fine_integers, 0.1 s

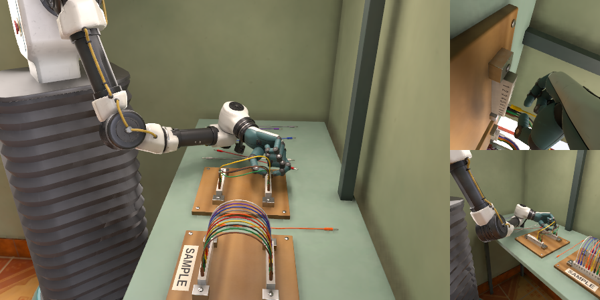R 313 -556 55, -60 -71 -36, 76 -64 -1, 5, tips 18 33 106, 18 61 108, 7 44 69, -10 41 61, -21 39 56. Base. Camera -227 -1153 513, 51 74 -44, 82 -57 -1
31347,-55553,5451,20452,9557,-14121,459,1762,3304,10647,1794,6112,10832,670,4414,6943,-1001,4082,6082,-2128,3910,5559,0,0,0

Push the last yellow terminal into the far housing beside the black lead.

31283,-55479,5781,20458,9552,-14131,400,1765,3370,10644,1794,6012,10833,670,4414,7143,-1002,4003,6514,-2128,3910,5759,-4,3,-3
